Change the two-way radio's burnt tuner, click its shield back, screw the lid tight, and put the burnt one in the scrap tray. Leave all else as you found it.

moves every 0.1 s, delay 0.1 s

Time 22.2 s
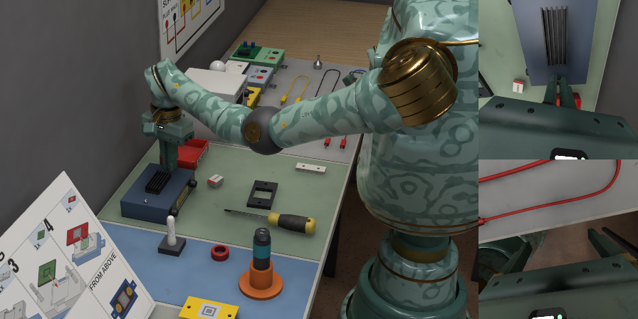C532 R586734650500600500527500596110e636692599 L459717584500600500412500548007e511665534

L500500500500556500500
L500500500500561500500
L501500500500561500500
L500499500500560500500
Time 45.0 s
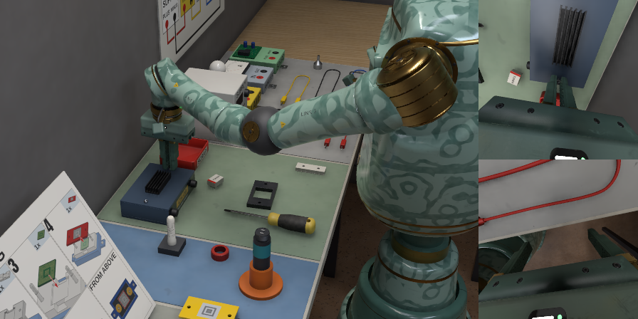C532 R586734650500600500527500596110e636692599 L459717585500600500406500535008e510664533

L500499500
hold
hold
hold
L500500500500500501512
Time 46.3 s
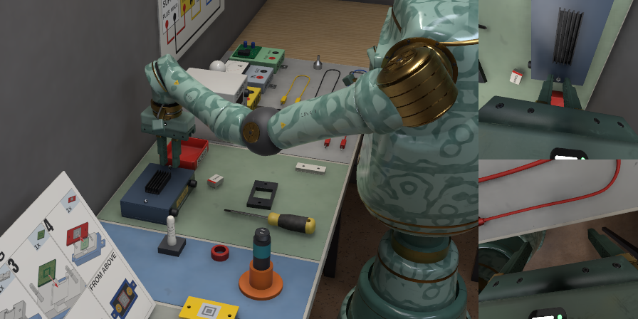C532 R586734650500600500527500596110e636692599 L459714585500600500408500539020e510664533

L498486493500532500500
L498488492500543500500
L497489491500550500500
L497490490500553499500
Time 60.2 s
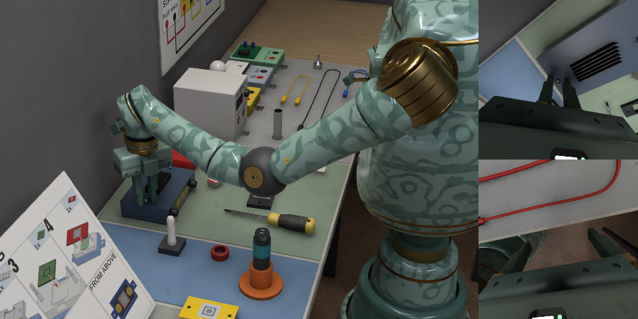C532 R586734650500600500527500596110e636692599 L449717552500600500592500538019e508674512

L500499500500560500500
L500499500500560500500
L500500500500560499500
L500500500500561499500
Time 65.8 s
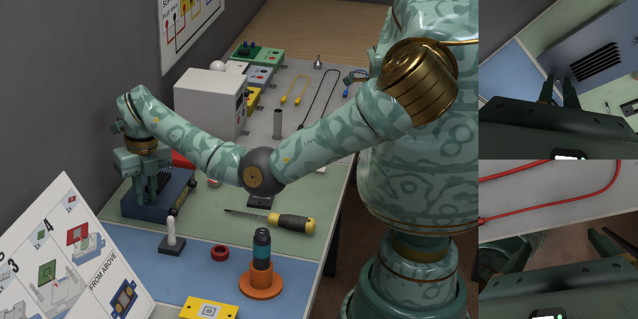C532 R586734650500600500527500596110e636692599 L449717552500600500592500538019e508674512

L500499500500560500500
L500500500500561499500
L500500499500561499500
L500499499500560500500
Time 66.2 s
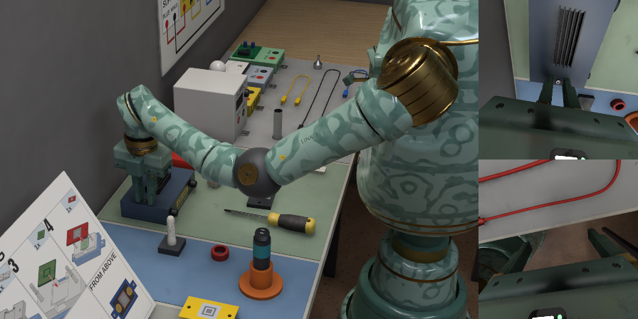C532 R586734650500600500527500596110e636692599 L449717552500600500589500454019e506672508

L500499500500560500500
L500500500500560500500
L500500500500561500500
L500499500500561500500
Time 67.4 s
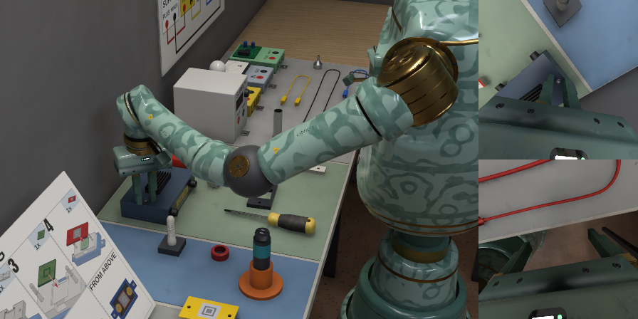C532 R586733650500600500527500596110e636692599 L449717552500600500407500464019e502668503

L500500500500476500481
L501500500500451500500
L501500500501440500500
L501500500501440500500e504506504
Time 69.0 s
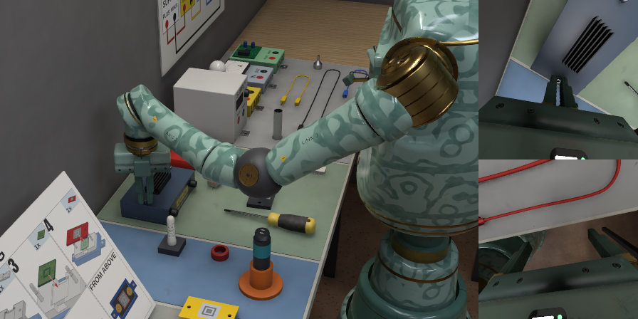C532 R586733650500600500527500596110e636692599 L449717552500600499598500518008e507673509

L500500501501439501500e508505513
L500500501500440501500
L500500501500440500500
L500500501501439500500
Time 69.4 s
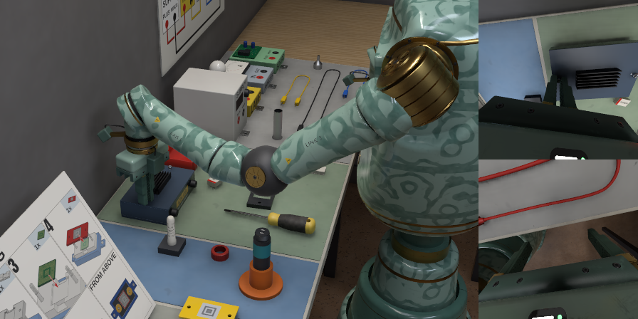C532 R586733650500600500527500596110e636692599 L449717552500600500549500587008e510674514

L500500501501439501500
L500500501500440501500
L500500500500440500500
L500500500500440500500e506501513
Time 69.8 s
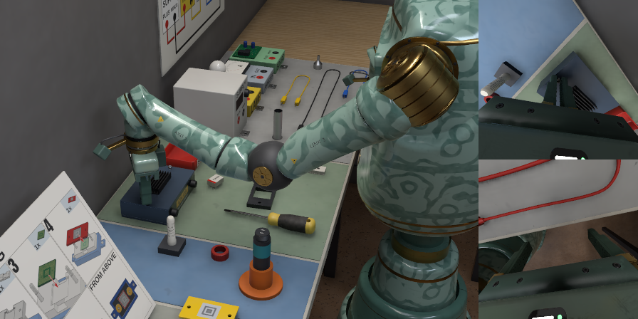C532 R586733650500600500527500596110e636692599 L449717552500600500464500593008e513675521

L500500500500440501500
L500500500500447501511
L501500500500488500500
L501500500500532500500e496501490
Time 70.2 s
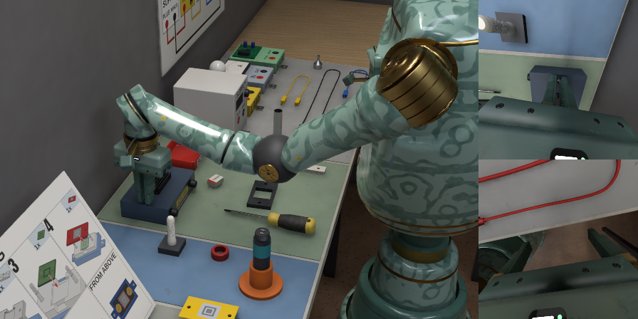C532 R586733650500600500527500596110e636692599 L448717552500600500407500536019e515675527

L500500499500556500500
L500500499500561500500
L500499500500561499500
L500499500500560499500
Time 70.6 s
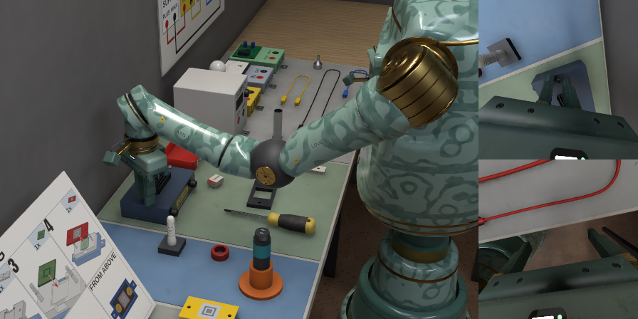C532 R586733650500600500527500596110e636692599 L449717552500600500446500584019e513676522

L500500500500560499500
L500500500501560500500e492498483
L500499500501560500500
L500499499500560499500
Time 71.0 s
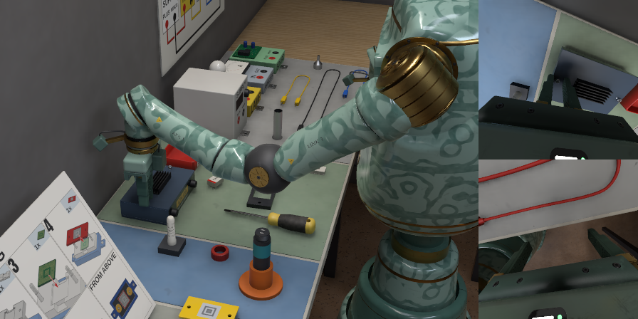C532 R586734650500600500527500596110e636692599 L449717552500600500519500598019e510675516

L500499500500560499500
L500500500500560500500
L500500500500560500500
L500499500500560500500
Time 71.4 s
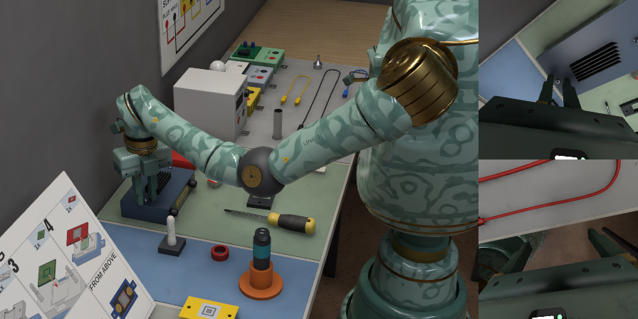C532 R586734650500600500527500596110e636692599 L449717552500600500592500538019e508673511

L500499500500561500500
L500500500500561499500
L500500500500560499500
L500499500500560500500
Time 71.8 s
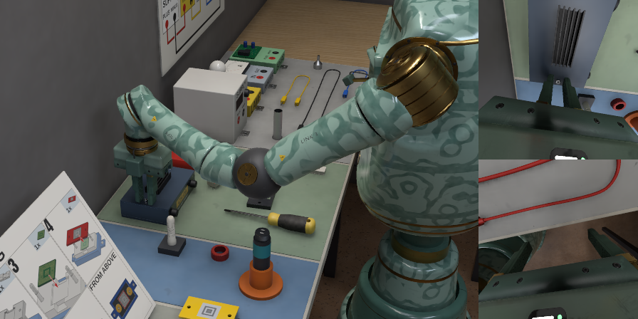C532 R586734650500600500527500596110e636692599 L449717552500600500588500453019e505672508

L500500500500560500500
L500500500500560500500
L500499500500560500500
L500499500500561500500
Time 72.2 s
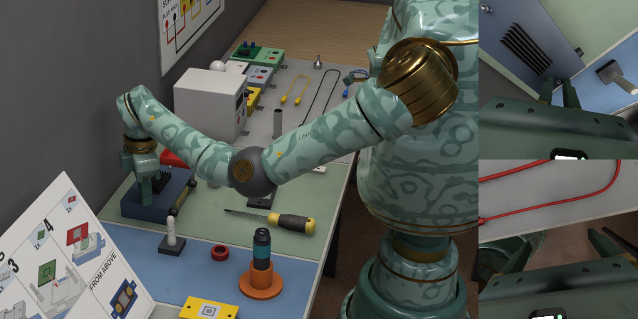C532 R586733650500600500527500596110e636692599 L449717552500600500521500402019e504670505

L500500499500561499500
L501500500500560499500
L501499500500560500500
L500499500500556500500
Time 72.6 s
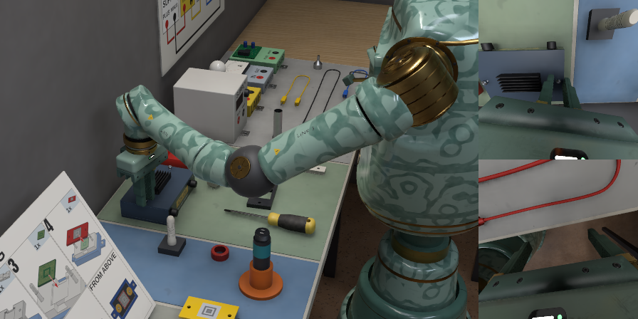C532 R586734650500600500527500596110e636692599 L449717552500600500438500421019e503668504

L500500499500536500500
L500500500500514500500
hold
hold
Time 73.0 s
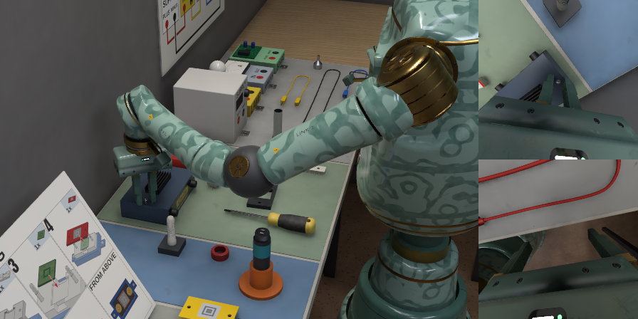C532 R586734650500600500527500596110e636692599 L449717552500600500407500464019e502668503

L500499500501475500481
L500499500501451500500
L501499500500441500500
L501500500500440500500e504505506
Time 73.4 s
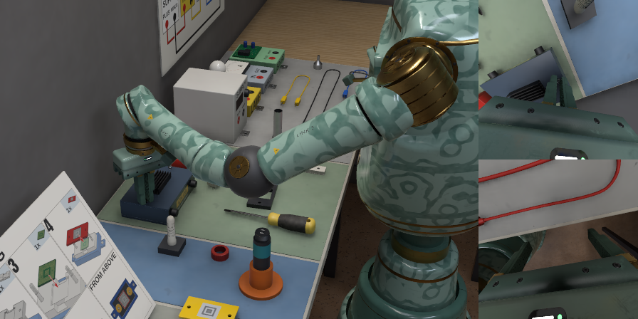C532 R586734650500600500527500596110e636692599 L448717552500600500424500435008e502668503

L501500500500440500500
L501500500500440500500
L501500500500440500500
L501500500500439500500
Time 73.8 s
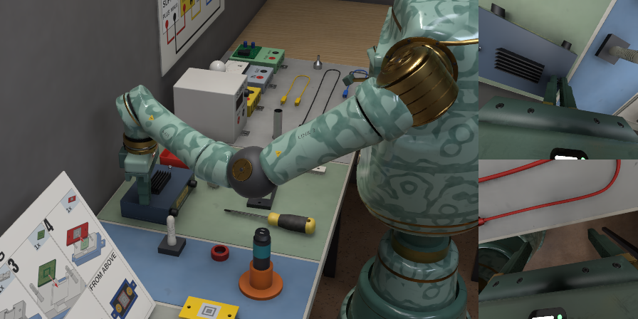C532 R586733650500600500527500596110e636692599 L448717552500600500500500400008e504670505

L501500501500439500500
L501500501500440501500
L501500501500440501500
L501500501501439500500
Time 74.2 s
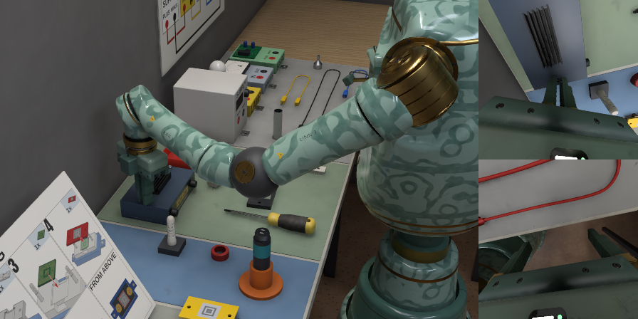C532 R586733650500600500527500596110e636692599 L448717552500600500577500436008e505671507

L501500501501439500500
L501500501500440500500
L500500501500440500500
L500500501501440501500
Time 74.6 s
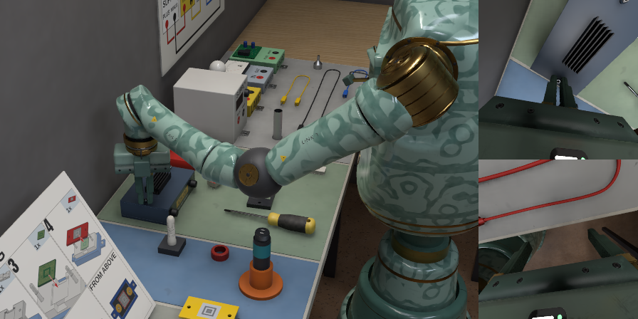C532 R586733650500600500527500596110e636692599 L449717552500600500598500519008e507672509

L500500501501440501500
L500500501500439500500
L500500501500439500500
L500500501500440501500
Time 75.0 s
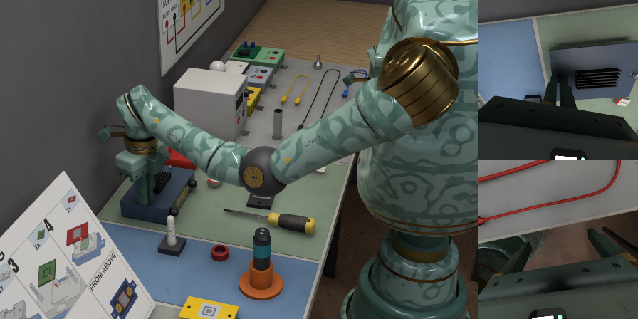C532 R586733650500600500527500596110e636692599 L449717552500600500549500587008e509674513

L500500500500440501500
L500500500500440501500
L501500500500440501500
L501500500500440501500
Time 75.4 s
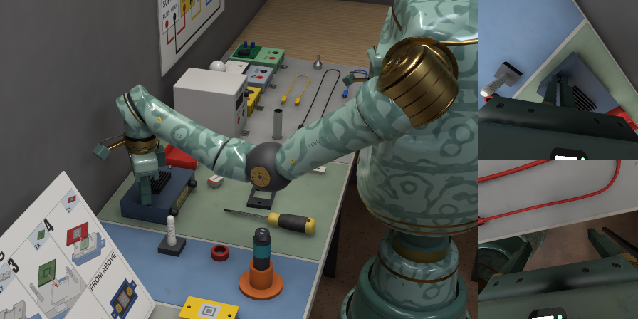C532 R586733650500600500527500596110e636692599 L448717552500600500464500593008e512675519

L500500500500439500500
L500500500500443500500
L500499500500464500500
L501497500
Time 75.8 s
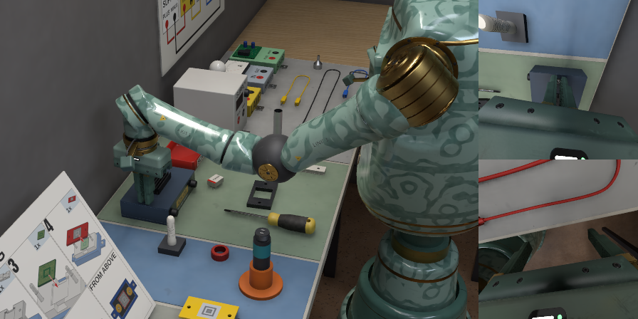C532 R586733650500600500527500596110e636692599 L448717552501600500406500534008e515675526

hold
hold
hold
L500500500500500500512
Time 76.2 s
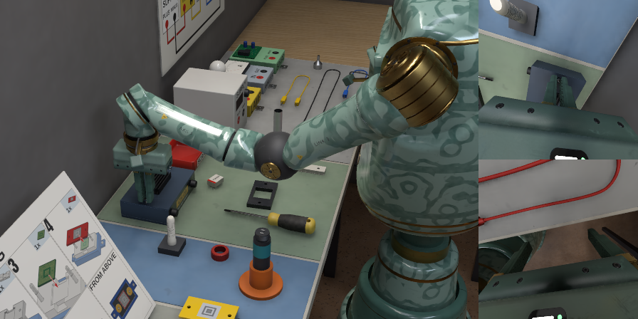C532 R586734650500600500527500596110e636692599 L449716552500600500403500523008e515675528

hold
hold
hold
L500497500
L500494500
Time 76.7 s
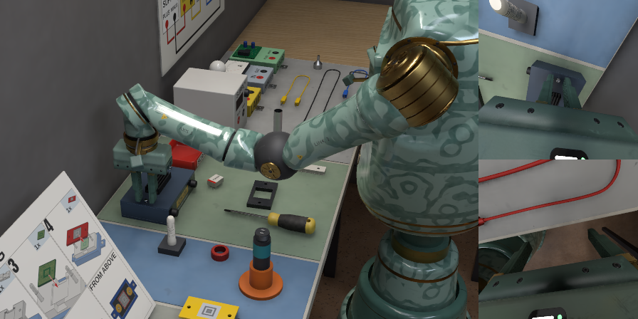C532 R586734650500600500527500596110e636692599 L449716552500600500403500523020e515675528

L501488502e499498503
L502479506500501500500e500495508
L505476514500502500500e501491515
L508478524500503500500
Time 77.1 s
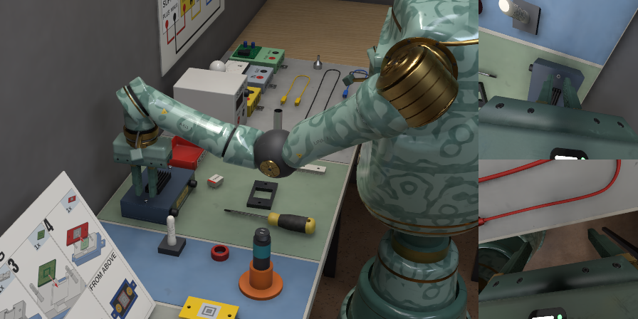C532 R586734650500600500527500596110e636692599 L449712553500600500403500523020e515674529

L510488529500504500528
L509502529500504500500
L507512524500503500500
L505514516500502500500
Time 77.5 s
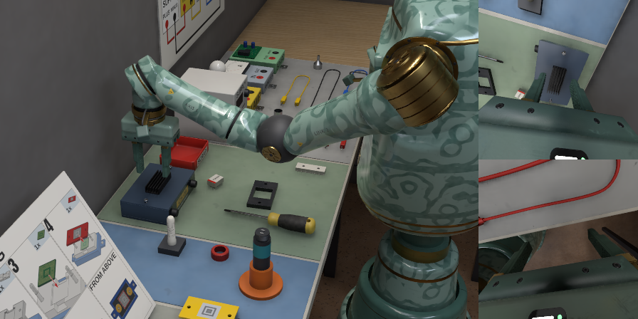C532 R586734650500600500527500596110e636692599 L452707564500600500404500528048e517670536

L503510508500502500500
hold
hold
hold
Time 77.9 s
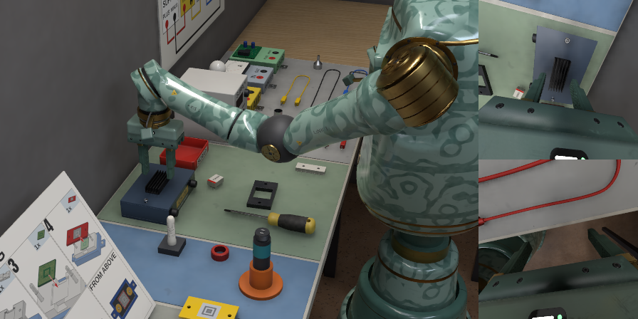C532 R586734650500600500527500596110e636692599 L454711568500600500405500531048e517670536

hold
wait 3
L500505500
L500510500500499500500
L500512499
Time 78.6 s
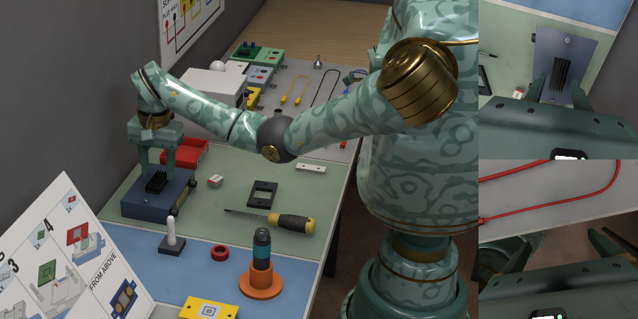C532 R586734650500600500527500596110e636692599 L454712568500600500405500530048e517671536

L499511499
L499507500
L500502500
hold
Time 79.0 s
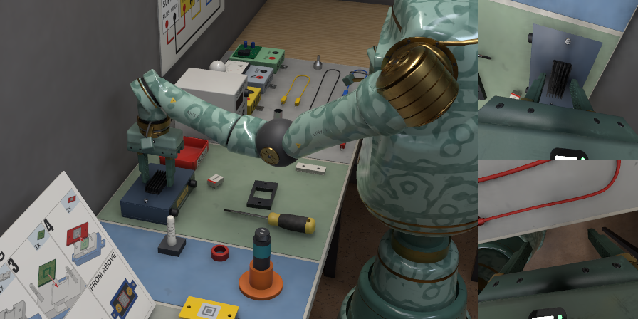C532 R586733650500600500527500596110e636692599 L453716568500600500405500530048e517671534

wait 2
L500500500500500500460
L500500500500500500460
L500499500500500500461
hold
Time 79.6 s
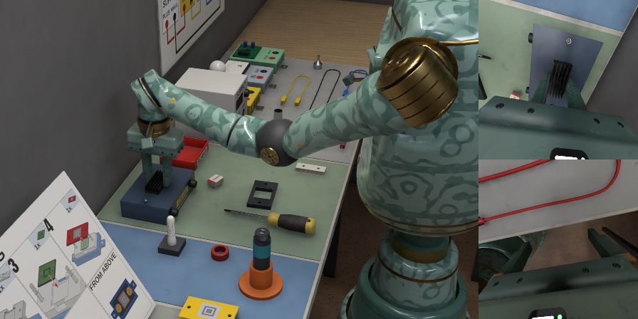C532 R586734650500600500527500596110e636692599 L454716568500600500405500530031e517671534

hold
L500497500
L500493500
L501488500
L501486500
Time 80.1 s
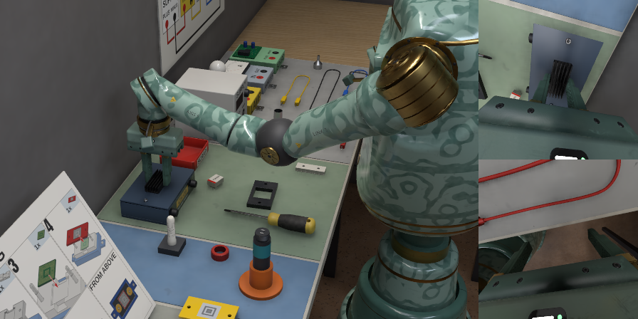C532 R586734650500600500527500596110e636692599 L453715568500600500405500530031e517671535

L500486500e499498502
L500490500e498498500
hold
hold
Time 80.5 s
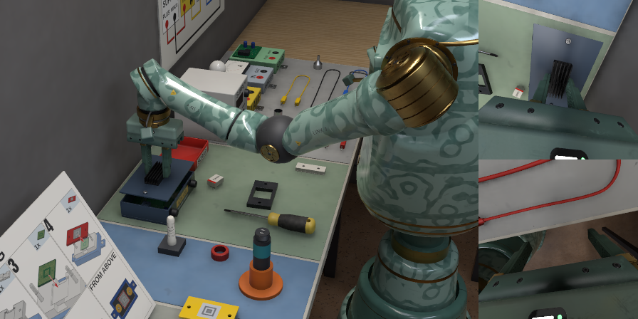C532 R586734650500600500527500596110e636692599 L454710568500600500405500530031e517670536

hold
hold
L501499502500506500500
L502499505500513500500
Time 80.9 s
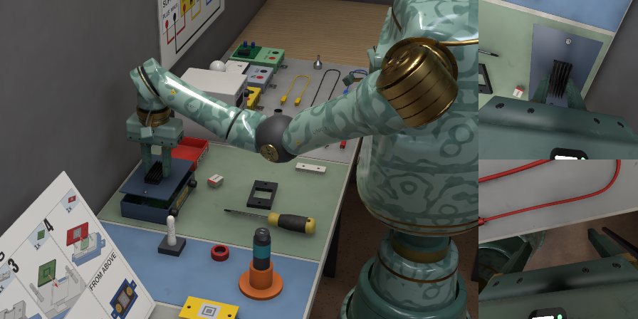C532 R586734650500600500527500596110e636692599 L454710568500600500405500530031e516670536

L505499508500525500500
L510499509500536500500e500505494
L517499508500546500500e503511490
L521499506500552499500e508514491
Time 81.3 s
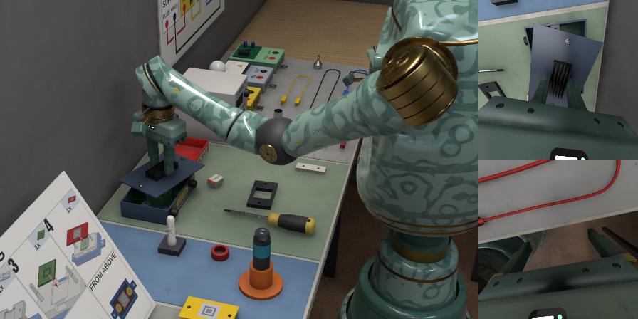C532 R586734650500600500527500596110e636692599 L457710572500600500425500567031e516671535

L525500504500554499500e512515494
L527500502500555499500e514516495
L527499502500555499500e508515487
L526499502500555500500e496512474
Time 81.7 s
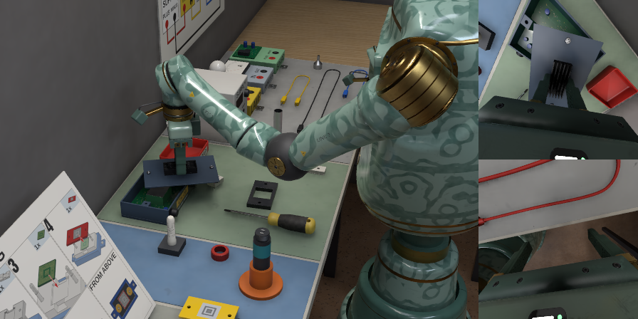C532 R586734650500600500527500596110e636692599 L467710573500600500495499600031e521677531

L526499502500555500500e485506464
L527499501499555499500e479498460
L528499501499555499500e476491463
L528499501500555498500e476486467
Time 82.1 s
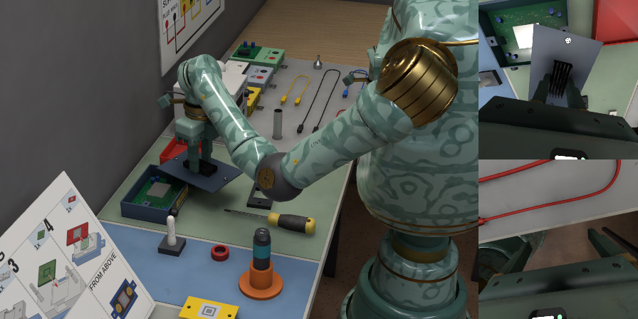C532 R586733650500600500527500596110e636692599 L478710574499600500568501573031e517681518

L527500502500555498500e476483472
L527500501500555499500e482485480
L527499501500555499500e489490487
L528498502500555499500e495495493
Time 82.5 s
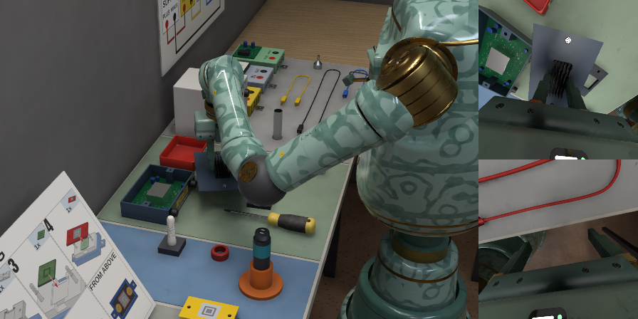C532 R586733650500600500527500596110e636692599 L490710574500600500600500502031e508675507

L527499502500555500500e497497496
L527499502500555500500e499499498
L527499502499555500500e501501501
L527499502499554499500e500500501
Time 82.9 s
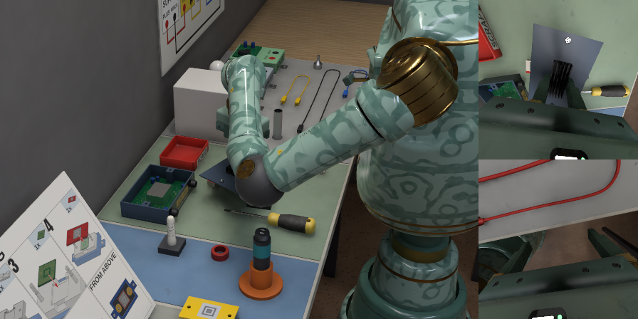C532 R586734650500600500527500596110e636692599 L501710575500600500571500429031e507674505

L526500502500553499500e500500501
L525501501500553499500e500500500
L525504499500553500500e505506500
L525506499500553500500e505506500
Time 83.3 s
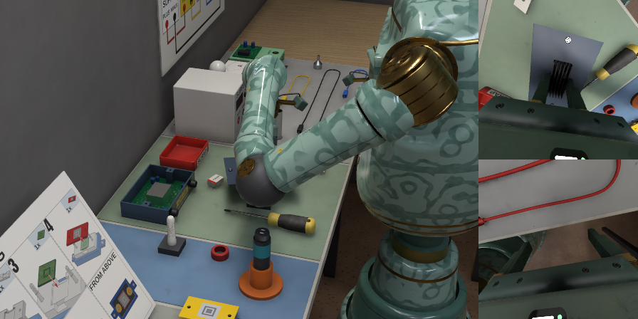C532 R586733650500600500527500596110e636692599 L512711575500600500500500400031e507674505

L525508498500554500500e506507500
L525508498500554500500e508508500
L525509497500554500500e507507500
L525509497500555499500
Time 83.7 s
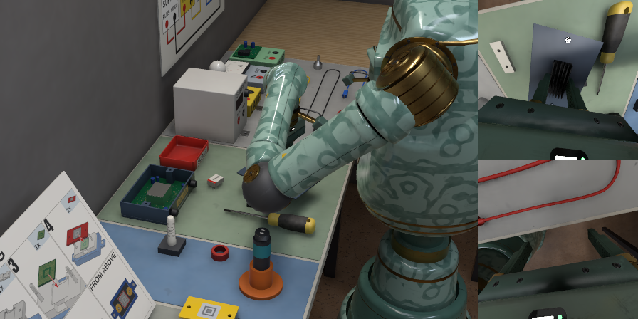C532 R586733650500600500527500596110e636692599 L522714575500600500430500429031e510677505

L524510497499554499500
L524510498500552500500e509509501
L521512498500545500500e509508500
L516514498500535500500
